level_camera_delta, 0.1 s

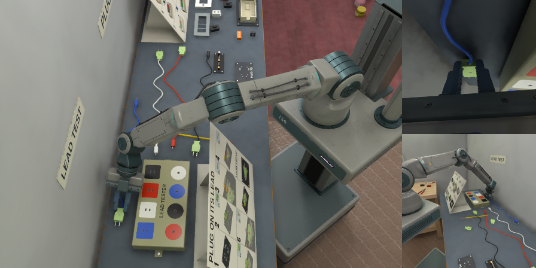R -266 1211 502, -21 75 -63, 98 16 -13, 20. Base. Camera 1238, 0 84 54, 100 1 0

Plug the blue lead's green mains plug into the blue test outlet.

R503480497500492507481 B500500500
